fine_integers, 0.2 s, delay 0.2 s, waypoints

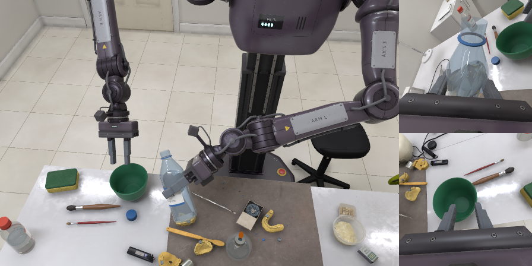R 364 -449 110, 65 8 -76, -8 -98 -17, 36. L 494 -270 180, 46 -76 -47, -75 -4 -66, 57. Camera 939 -147 913, -66 -7 -75, -10 100 0
36364,-44867,10990,-28168,2012,-10321,3639,49410,-26977,18009,15433,-21104,15681,5684

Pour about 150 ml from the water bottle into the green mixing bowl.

37938,-46881,10226,-28186,2016,-10259,3639,49419,-26963,18072,15429,-21130,15694,5305
